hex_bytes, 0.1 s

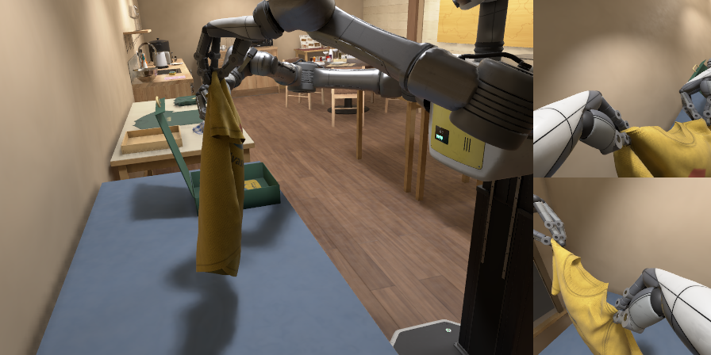R -132 231 1012, 19 74 -65, -89 -15 -43, 0, tips 17 43 134, 26 53 135, 7 53 136, -11 51 131. L -111 101 827, -45 87 18, 83 49 -26, 0, tips 17 -43 135, 27 -55 136, 8 -52 136, -11 -51 132. Base. Camera 649, -2 36 93, 100 7 0

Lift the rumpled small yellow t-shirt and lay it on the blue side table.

7F28427CB7A37907FBFFF8008008008008008008008008008008008007CF7F18338187E77BAFFF800800800800800800800800800800800800800800800
